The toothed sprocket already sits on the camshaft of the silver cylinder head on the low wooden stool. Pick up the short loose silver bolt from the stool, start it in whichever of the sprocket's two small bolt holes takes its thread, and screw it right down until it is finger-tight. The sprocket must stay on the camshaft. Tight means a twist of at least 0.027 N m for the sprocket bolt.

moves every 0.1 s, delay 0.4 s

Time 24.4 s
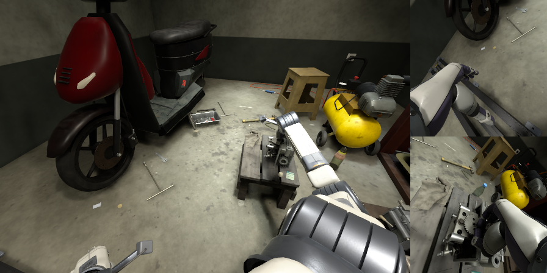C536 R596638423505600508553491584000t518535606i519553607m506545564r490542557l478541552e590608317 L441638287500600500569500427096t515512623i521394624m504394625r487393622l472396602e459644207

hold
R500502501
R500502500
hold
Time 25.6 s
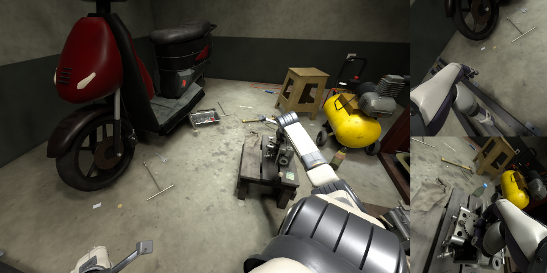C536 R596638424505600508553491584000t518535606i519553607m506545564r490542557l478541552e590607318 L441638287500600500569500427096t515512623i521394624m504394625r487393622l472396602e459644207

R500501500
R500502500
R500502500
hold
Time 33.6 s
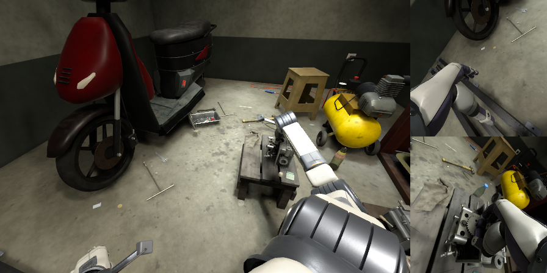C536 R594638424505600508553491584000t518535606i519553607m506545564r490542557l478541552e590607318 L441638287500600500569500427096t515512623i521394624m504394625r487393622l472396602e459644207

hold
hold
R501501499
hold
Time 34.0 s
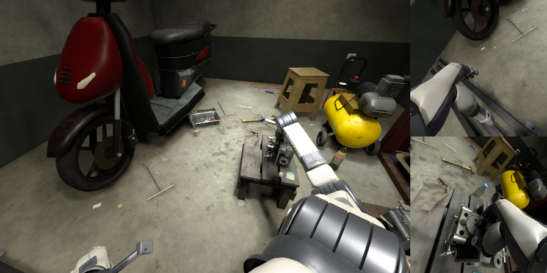C536 R595638423505600508553491584000t518535606i519553607m506545564r490542557l478541552e590607317 L441638287500600500569500427096t515512623i521394624m504394625r487393622l472396602e459644207

R502502499
hold
hold
hold
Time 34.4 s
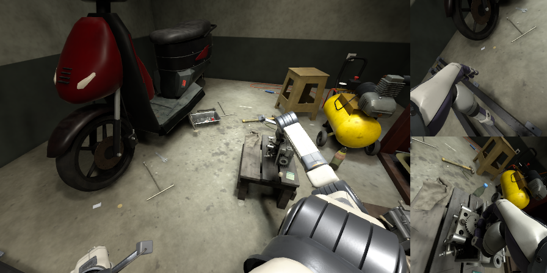C536 R595638423505600508553491584000t518535606i519553607m506545564r490542557l478541552e590607317 L441638287500600500569500427096t515512623i521394624m504394625r487393622l472396602e459644207

R500500500500497500500
R500500500500493500500
R500500501500488500500
R499499501500484500500
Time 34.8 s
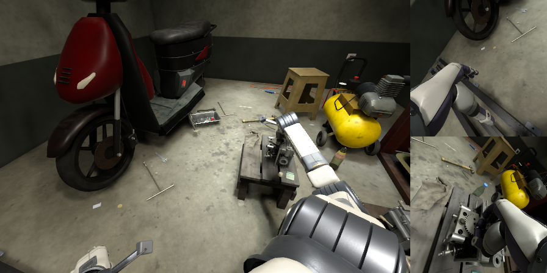C536 R595638423505600508553491584000t518535607i519553607m506545564r490542557l478541552e590608317 L441638287500600500569500427096t515512623i521394624m504394625r487393622l472396602e459644207

R499500501500488500500
R500501500500495500500
R500501500
hold
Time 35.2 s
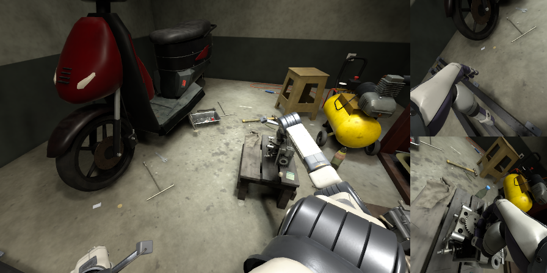C536 R595638423504600508545491589000t518534607i519553607m506545564r490542557l478541552e592607316 L441638287500600500569500427096t515512623i521394624m504394625r487393622l472396602e459644207

hold
Rt500503498i500499500
Rt500501500i500499500
Rt500498500i500502500
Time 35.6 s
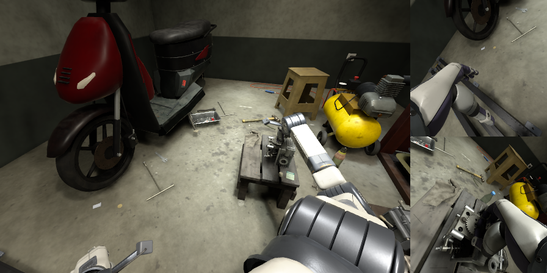C536 R595638423503600508535491593000t518535607i519553607m506545564r490542557l478541552e593607315 L441638287500600500569500427096t515512623i521394624m504394625r487393622l472396602e459644207

Rt500495501i499505500
hold
Rt500499499i499505500m500499503r500499502l500499502
Rt500502499m500500506l501498503
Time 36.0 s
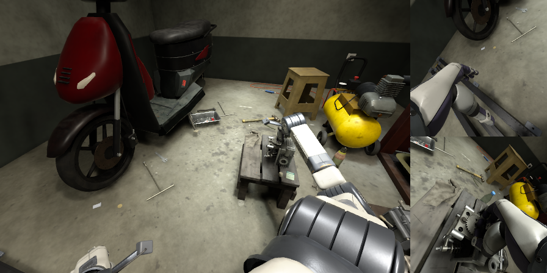C536 R595638423503600508535491593000t518534607i519553607m506545564r490542557l478541552e593607315 L441638287500600500569500427096t515512623i521394624m504394625r487393622l472396602e459644207

Ri500503501m500500506r500499506l501498503
Rm500500503r500499505l501498503
Rm500500502l501499503
Rm500499504r500500502l500500502
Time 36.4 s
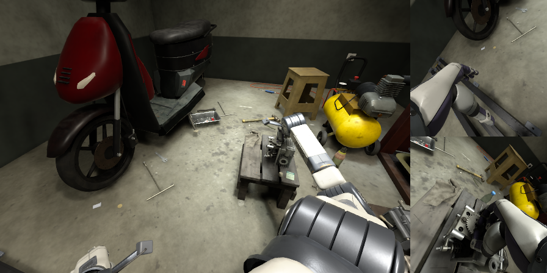C536 R595638423503600508535491593006t518531607i518559607m506544566r490542558l478541553e593607315 L441638287500600500569500427096t515512623i521394624m504394625r487393622l472396602e459643207

Rr500500502l500500502
hold
Rr500500502
R500498500l500501501
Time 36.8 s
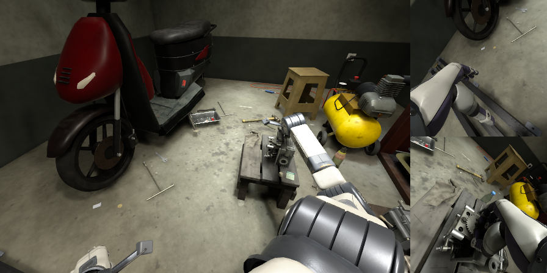C536 R595638423503600508535491593005t518532607i518561608m506544571r490540564l479538557e593607315 L441638287500600500569500427096t515512623i521394624m504394625r487393622l472396602e459644207

R500495500
R500491500
R500489500
R500492500500504500500e502495502
R500496499500509500500
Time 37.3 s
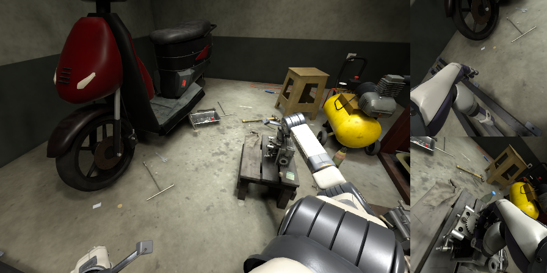C536 R595638423503600508535491593005t518532607i518561608m506543574r491541566l479539559e593607315 L441638287500600500569500427096t515512623i521394624m504394625r487393622l472396602e459643207

R501499499500514500500
R500498499500517500500
R500498499500518500500
R500497499500518500500
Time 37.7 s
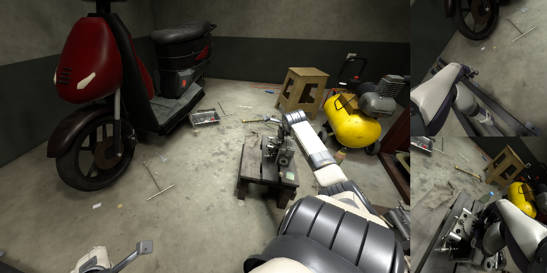C536 R595634423503600508538491592005t518532607i518561608m506543574r491541566l479539559e593605316 L441638287500600500569500427096t515512623i521394624m504394625r487393622l472396602e459644207

R501498499500518500500
R501498498500518500500
R501498498500518500500
R500498498500519500500
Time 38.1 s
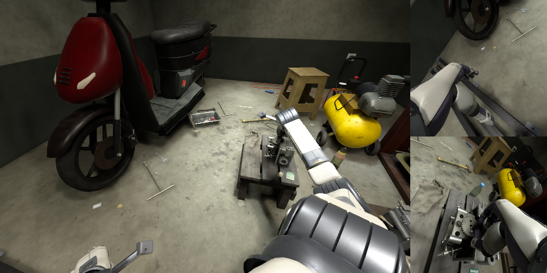C536 R595634423505600507559491580005t518532607i518561608m506543574r491541566l479539559e591606318 L441638287500600500569500427096t515512623i521394624m504394625r487393622l472396602e459644207

R500498499500518500500
R500499499499517500500
R501500500499515500500
R500500500500513500500
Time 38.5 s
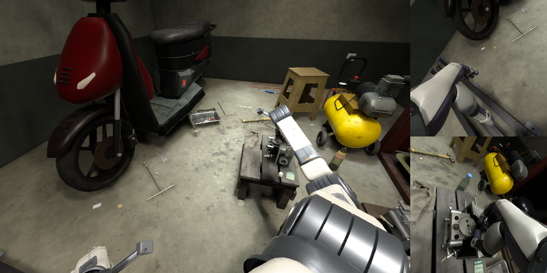C536 R596633422506600506575491565005t518532607i518561608m506543574r491541566l479539559e588605322 L441638287500600500569500427096t515512623i521394624m504394625r487393622l472396602e459644207

hold
hold
R500500500499500500500
Re503496501
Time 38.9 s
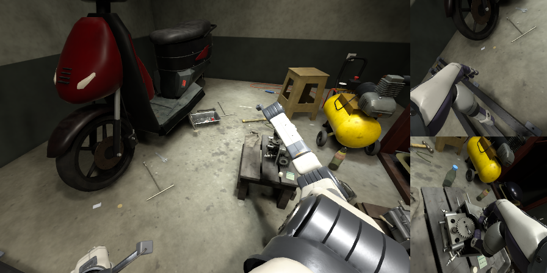C536 R596633422507600504589492545005t518532607i518561608m506543574r491541566l479539559e583604327 L441638287500600500569500427096t515512623i521394624m504394625r487393622l472396602e459644207

hold
hold
hold
R497505500500502500500
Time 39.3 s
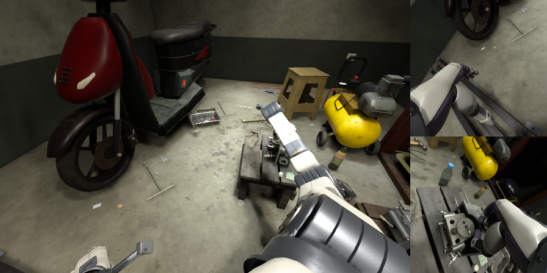C536 R596632421508600503591492540005t518532607i518561608m506543574r491541566l479539559e582604329 L441638287500600500569500427096t515512623i521394624m504394625r487393622l472396602e459644207

R494510501500503500500
R493515501500504500500
R495515501500505500500
R497514500500505500500
R499510500500504500500
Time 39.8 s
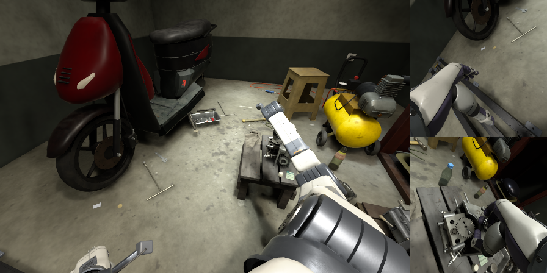C536 R596633421508600503592492539005t518532607i518562608m506543574r491541566l479539559e582603329 L441638287500600500569500427096t515512623i521394624m504394625r487393622l472396602e459644207

R501505500
hold
R500502500
hold
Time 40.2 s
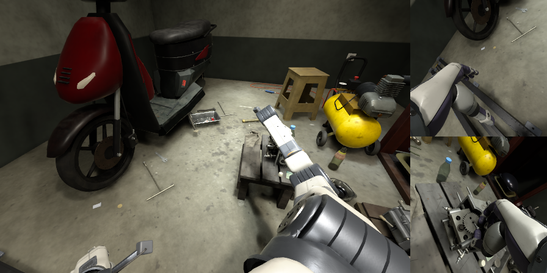C536 R593638422508600503594492534005t518532607i518562608m506543574r491541566l479539559e578605330 L441638287500600500569500427096t515512623i521394624m504394625r487393622l472396602e459644207

hold
R500501500
R500500500500499500500
R500500500500494500500
R500500500500488500500
R500500500500484499500
R500500500500483500500
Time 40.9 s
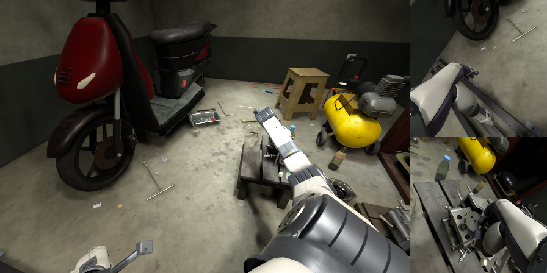C536 R593640422508600503595492531005t518533606i518562608m506543574r491541566l479539559e578605330 L441638287500600500569500427096t515512623i521394624m504394625r487393622l472396602e459644207

R500500500500483500500
R500499500501484500500
R500500500501484500500
R500500500500484500500
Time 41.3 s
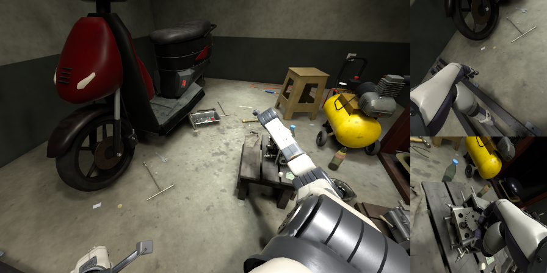C536 R593640422508600503591492541004t518533606i518562608m506543574r491541566l479539559e581606327 L441638287500600500569500427096t515512623i521394624m504394625r487393622l472396602e459644207

R500500500500484500500
R500500500500484500500
R500500500500484500500
R500500500500484500500e511497490
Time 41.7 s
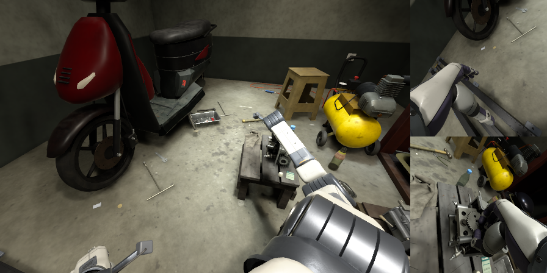C536 R593640422507600506577491564005t518533606i518562608m506543574r491541566l479539559e586607322 L441638287500600500569500427096t515512623i521394624m504394625r487393622l472396602e459644207

R500500499500485500500
R500500500500487500500
R500500500500490501500
R500500500500493501500
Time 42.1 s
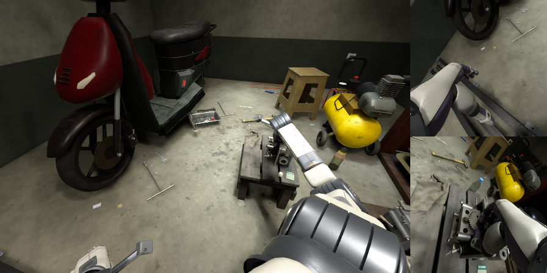C536 R593640422506600507560491579005t518533606i518562608m506543574r491541566l479539559e590607318 L441638287500600500569500427096t515512623i521394624m504394625r487393622l472396602e459644207

R500500500500496500500
hold
hold
hold
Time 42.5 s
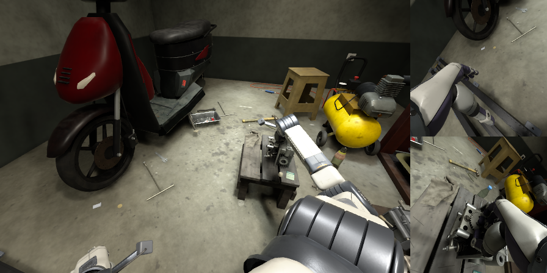C536 R593640422504600508545491589005t518533606i518562608m506543574r491541566l479539559e593606315 L441638287500600500569500427096t515512623i521394624m504394625r487393622l472396602e459644207

R500499500t500498500i499502500
R501497500
R501494500
R501493500500501500500
R501495500500505500500
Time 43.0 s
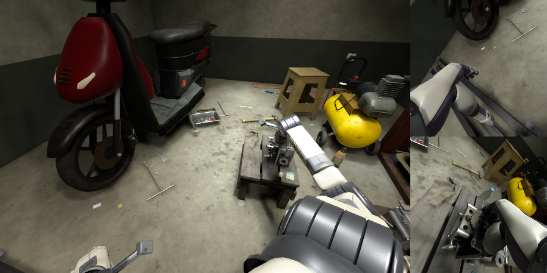C536 R593640422504600508541491591005t518533606i518562608m506543574r491541566l479539559e594606314 L441638287500600500569500427096t515512623i521394624m504394625r487393622l472396602e459644207

R501497500500510500500
R501498500500515500500
R501497500500518500500
R502497500500519500500
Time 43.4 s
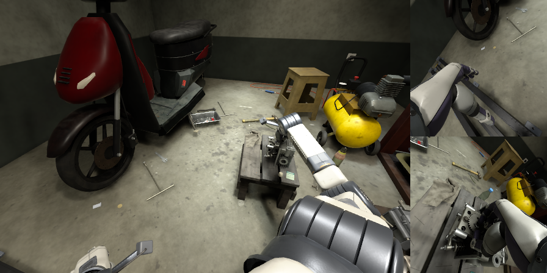C536 R593638422504600508543491590007t518531606i518563608m506543574r491541566l479539559e594605315 L441638287500600500569500427096t515512623i521394624m504394625r487393622l472396602e459644207

R502497500500520500500
R501498500500520500500
R501499500500519500500e491495514
R501499500500516500500
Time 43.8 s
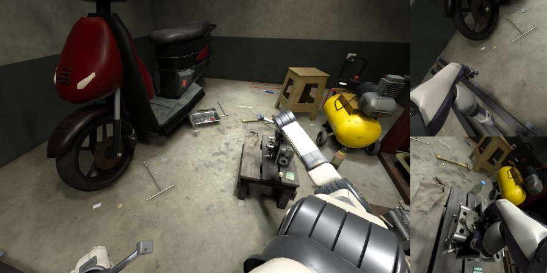C536 R594637422505600507561491579007t518531606i518563608m506543574r491541566l479539559e592606317 L441638287500600500569500427096t515512623i521394624m504394625r487393622l472396602e459644207

R501499500500513500500
R500499500500508500500
hold
hold
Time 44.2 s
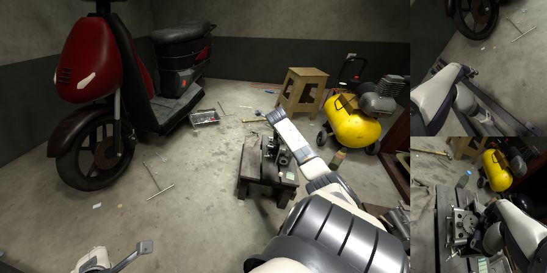C536 R594636422506600506578491562007t518531606i518563608m506543574r491541566l479539559e588605322 L441638287500600500569500427096t515512623i521394624m504394625r487393622l472396602e459644207

hold
R499503500499503500500i500499500
R498505500499505500500t500503499i501497499m500500499r500500499l500500499
R498506500500504500500t500501500i500499500m500501500r499500500l500500501
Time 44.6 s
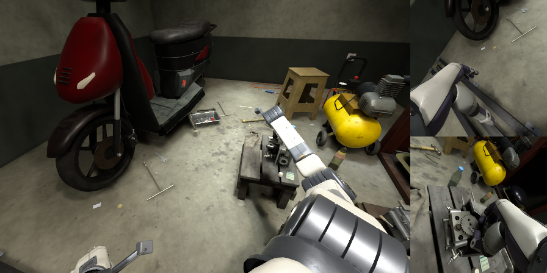C536 R595636422507600505585491552007t518531606i518563608m506543574r491541566l479539559e586604325 L441638287500600500569500427096t515512623i521394624m504394625r487393622l472396602e459644207

R500506500t500503499i500498499r500500499l501500500
R500506500t500500501i499500500m500500501r500499500l500500501
R500505500t500501499i500498499m500500499r500500499l500500499
R500504500t500502499i501496499m500500497r500500497l500500497
R500504500t500500501i500500501m500500501r500500501l501500500
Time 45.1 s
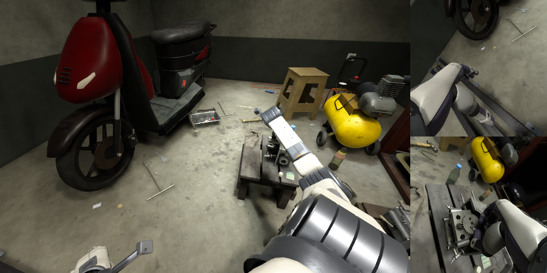C536 R594637422507600504588492548005t518532606i518562608m506543573r490541566l479539559e584604326 L441638287500600500569500427096t515512623i521394624m504394625r487393622l472396602e459644207

R500503500t500499501i500501501l500500501
R500502500m500500502r500500502l500500502
R500502500
hold
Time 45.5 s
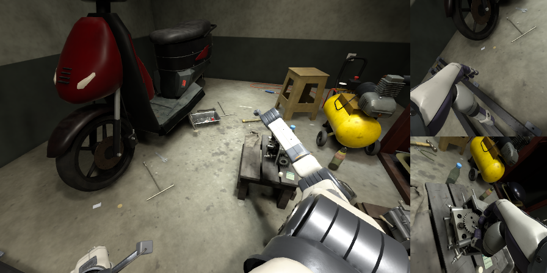C536 R594639422508600504588491548003t518534605i518560607m507544573r490540565l479539558e584605326 L441638287500600500569500427096t515512623i521394624m504394625r487393622l472396602e459644207

hold
hold
hold
hold
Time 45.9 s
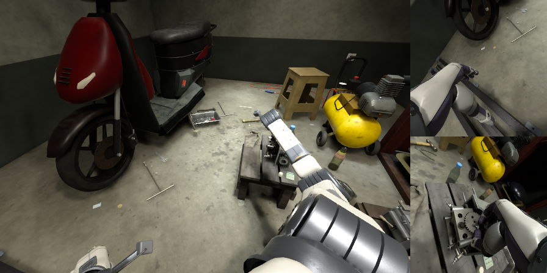C536 R594640422508600504588491548004t518533606i518561608m507544574r490540566l479539560e584605326 L441638287500600500569500427096t515512623i521394624m504394625r487393622l472396602e459644207

Rt500504501i500495500
hold
R500501501t500504500i501495500
Rt500498499i500499499
Rt501501498i501497498m500500499r500500499l500500499
Rt501502498i501496497m500500497r500500497l501500497
hold
Rt500503499i500497499m500500497r500500497l501500497
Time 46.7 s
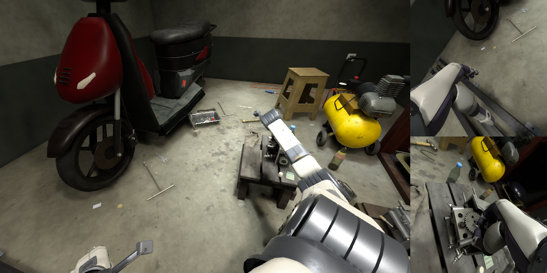C536 R594640422507600504588491548000t517535607i518558609m507544574r490540566l479539560e583605326 L441638287500600500569500427096t515512623i521394624m504394625r487393622l472396602e459644207

Rm500500497r500500497l500500498
Rm500500497r500500497l500500498
Rm500500497r500500497l500500498
hold
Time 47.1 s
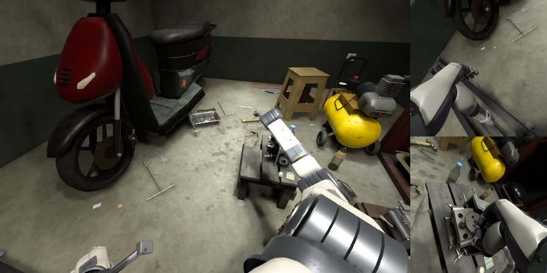C536 R594640422507600504588491548000t518535605i519556607m507544572r490540564l479539557e583605326 L441638287500600500569500427096t515512623i521394624m504394625r487393622l472396602e459644207

R500499500t501503499i501497499m500500497r500501498l500501498
R500498500
R500496500
R500495500t500503499i500497499m500501499r499501499l500501499
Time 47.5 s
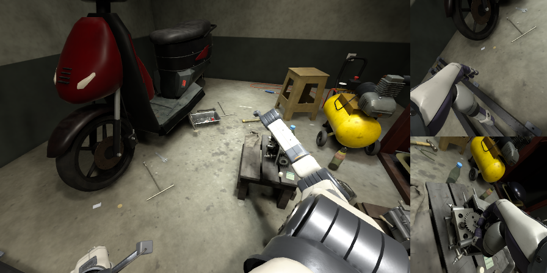C536 R594640422507600504588491548000t517535605i519556607m507544568r491540560l479539555e583605326 L441638287500600500569500427096t515512623i521394624m504394625r487393622l472396602e459644207

R500494500
R500494500499500499500t500504499r499501499
R501496500497496498500r500501499
R502498500495492497500
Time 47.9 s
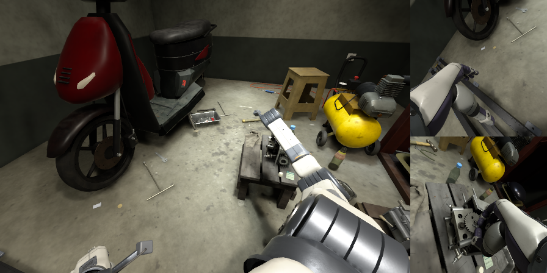C536 R594640422507600504588491548000t518536605i519555608m507544565r491541559l479540553e583605326 L441638287500600500569500427096t515512623i521394624m504394625r487393622l472396602e459644207

R502499500493489496500
R502499500492487494500
R503499500491485493500
R503499500492485493500
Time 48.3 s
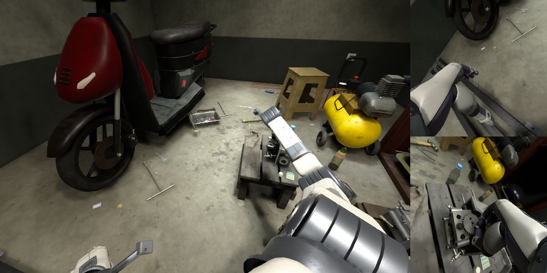C536 R594637422509600503587491549000t518536606i519555608m507545565r490542557l478541552e584604327 L441638287500600500569500427096t515512623i521394624m504394625r487393622l472396602e459644207

R503499501492485493500
R502499500493485492500
R502499501493485491500
R501499500493485491500
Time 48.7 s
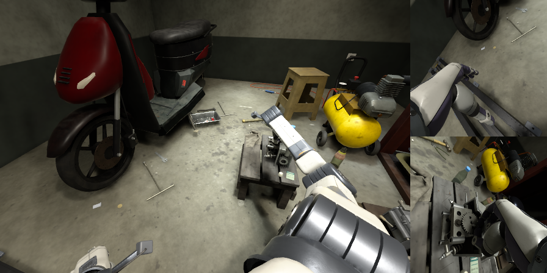C536 R596637421517598494576491565000t518536606i519555608m507545565r490542557l478541552e586601327 L441638287500600500569500427096t515512623i521394624m504394625r487393622l472396602e459644207

R502499501494485491500
R501499500495486491500e509491497
R501500500496488492500
R501500500496489493500
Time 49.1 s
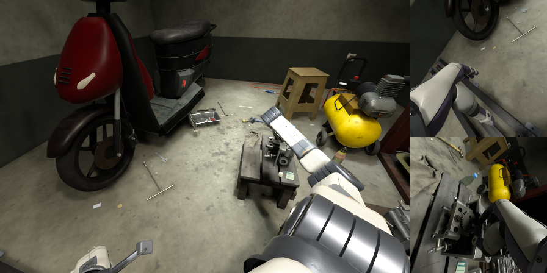C536 R597636422531594488557492582000t518536606i519555608m507545565r490542557l478541552e589598326 L441638287500600500569500427096t515512623i521394624m504394625r487393622l472396602e459644207

R501500500497491495500
R500500500498494496500
R500500500
hold
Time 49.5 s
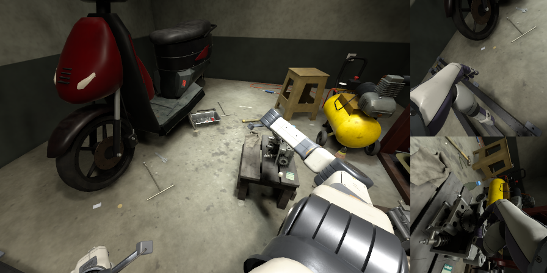C536 R598636422545589488540492591000t518536606i519555608m507545565r490542557l478541552e592595325 L441638287500600500569500427096t515512623i521394624m504394625r487393622l472396602e459644207

hold
R499499501499500495500
R498499501497500490500
R498500501494500486500
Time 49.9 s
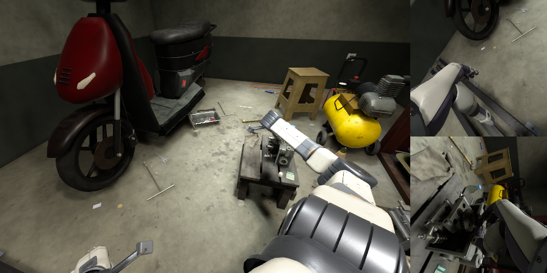C536 R599636422550586489533493594000t518536606i519555608m507545565r490542557l478541552e594594325 L441638287500600500569500427096t515512623i521394624m504394625r487393622l472396602e459644207

R498501501493500483500
R498501501493500482500
R497501501493500482500
R497501501493500483500
R497501501494500483500
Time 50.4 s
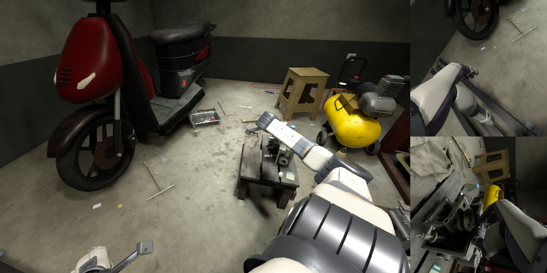C536 R599636422559580486532493595000t518536606i519555608m507545565r490542557l478541552e591593327 L441638287500600500569500427096t515512623i521394624m504394625r487393622l472396602e459644207

R497502501495500485500
R497502501495500488500
R498502501496500491500
R499502500498500494500
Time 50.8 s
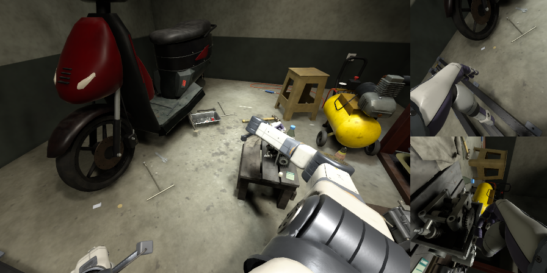C536 R598635422577561479530495595000t518536606i519555608m507545565r490542557l478541552e584595333 L441638287500600500569500427096t515512623i521394624m504394625r487393622l472396602e459644207

R500503500
R500503500
R500503500
hold
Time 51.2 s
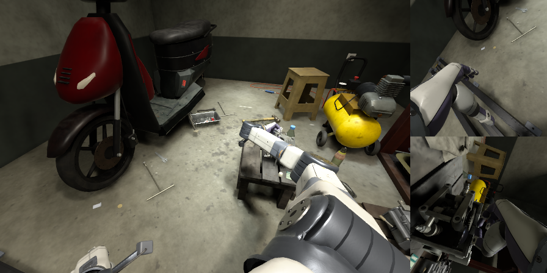C536 R598635422586544475530496595000t518536606i519555608m507545565r490542557l478541552e578597335 L441638287500600500569500427096t515512623i521394624m504394625r487393622l472396602e459644207

R500502500
R500502500
hold
hold
